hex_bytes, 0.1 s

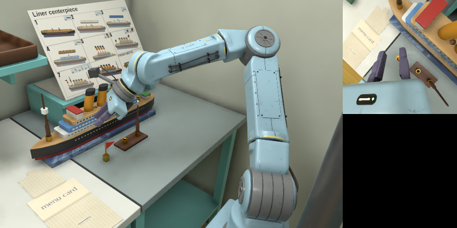R -176 430 726, -67 72 -15, -24 -1 97, 30. Camera 571, 3 49 87, 100 -6 0

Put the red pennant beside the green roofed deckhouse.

76480382F8D67BA702962
